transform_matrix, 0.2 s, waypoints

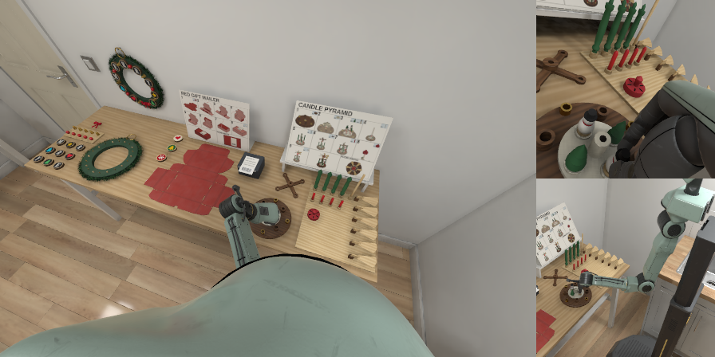R 500 155 83, 16 6 -99, 42 -91 1, 3, tips 20 40 149, 21 72 150, 9 54 76, -13 52 68. Base. Camera 101 23 936, 57 18 -80, 30 -95 0
matrix: 0.895 0.417 0.160 0.500 0.413 -0.909 0.063 0.155 0.171 0.010 -0.985 0.083; gripper: 0.003; thumb: 0.020 0.040 0.149; index: 0.021 0.072 0.150; middle: 0.009 0.054 0.076; ring: -0.013 0.052 0.068
base: 0.000 0.000 0.000

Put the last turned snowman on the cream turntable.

matrix: 0.894 0.419 0.159 0.500 0.414 -0.908 0.065 0.155 0.171 0.007 -0.985 0.078; gripper: 0.000; thumb: 0.021 0.051 0.145; index: 0.023 0.062 0.147; middle: 0.008 0.053 0.077
base: 0.001 0.000 0.000
